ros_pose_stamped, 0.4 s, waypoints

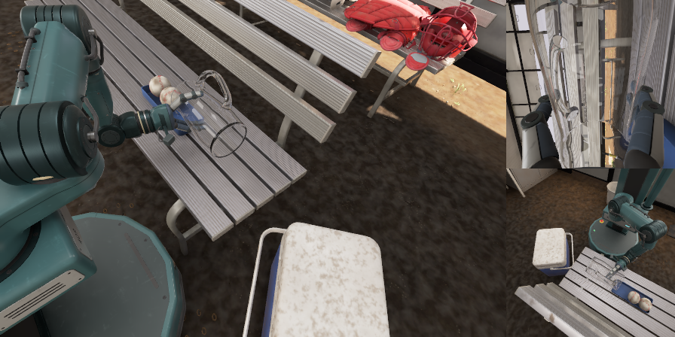R 516 160 494, 96 -28 0, -1 -1 -100, 96, tips 0 -51 124, 10 61 123, -10 58 123. Camera 247 -320 982, 43 40 -81, 76 -64 8
pose: {position: {x: 0.5158, y: 0.1598, z: 0.4942}, orientation: {x: -0.427, y: 0.564, z: -0.568, w: 0.419}}
gripper: {position: 0.0965}
thumb: {thumb_x: 0.0000, thumb_y: -0.0513, thumb_z: 0.1236}
index: {index_x: 0.0097, index_y: 0.0608, index_z: 0.1230}
middle: {middle_x: -0.0097, middle_y: 0.0585, middle_z: 0.1233}

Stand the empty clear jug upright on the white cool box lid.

pose: {position: {x: 0.5130, y: 0.0839, z: 0.5379}, orientation: {x: -0.281, y: 0.688, z: -0.465, w: 0.480}}
gripper: {position: 0.0821}
thumb: {thumb_x: 0.0000, thumb_y: -0.0218, thumb_z: 0.1228}
index: {index_x: 0.0097, index_y: 0.0272, index_z: 0.1278}
middle: {middle_x: -0.0097, middle_y: 0.0291, middle_z: 0.1272}
